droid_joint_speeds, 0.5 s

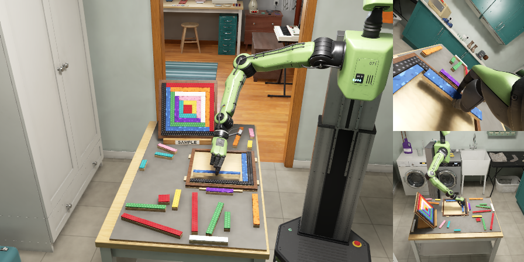R joints -39 72 88 5 59, 391 -519 58, 27 -11 -95, 95 21 25, 7, tips 15 32 124, 15 63 125, 7 45 63, -10 43 56. Torso joints 803. Base. Camera 1660 -209 946, -84 -27 -47, -30 95 0

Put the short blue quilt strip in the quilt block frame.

[0.20, -0.30, -0.14, 0.17, -0.26, 1.00, 0.000, 0.000, 0.000, 0.000, 0.000, 0.000, 0.000, 0.000, 0.000, 0.000, 0.000, 0.000, 0.000, 0.000, 0.000, 0.000]
